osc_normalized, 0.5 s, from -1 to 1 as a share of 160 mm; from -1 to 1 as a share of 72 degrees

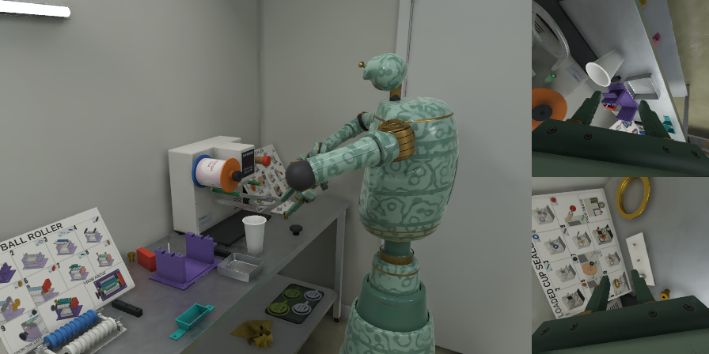R 460 -417 942, 56 -37 -74, -71 25 -66, 38. L 407 119 988, 64 -1 -77, -43 83 -36, 66. Base. Camera 120 1532 1520, 24 -93 -28, -97 -25 -1

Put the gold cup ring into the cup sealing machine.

[-0.095, -0.407, -0.240, 0.173, 0.171, -0.120, 0.31, 0.000, 0.000, 0.000, 0.000, 0.000, 0.000, -0.20, 0.000, 0.000, 0.000]
